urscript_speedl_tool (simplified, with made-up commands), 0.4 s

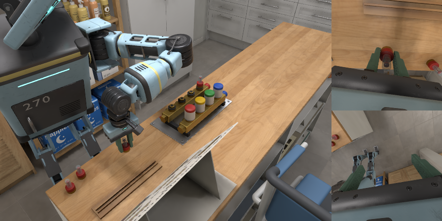R -647 418 370, 0 100 0, -80 0 -59, 110. L -166 694 617, 0 100 0, -80 0 -60, 29. Base. Camera 763, -2 65 76, 100 3 0

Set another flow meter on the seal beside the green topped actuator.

right: speedl(in_tool([0.000, 0.000, 0.000, 0.00, 0.00, 0.00]), a=5)
right: rq_move(0)
left: speedl(in_tool([-0.038, -0.192, -0.039, -0.01, -0.01, -0.71]), a=5)
left: rq_move(255)
set_base([0.000, 0.000, 0.000])
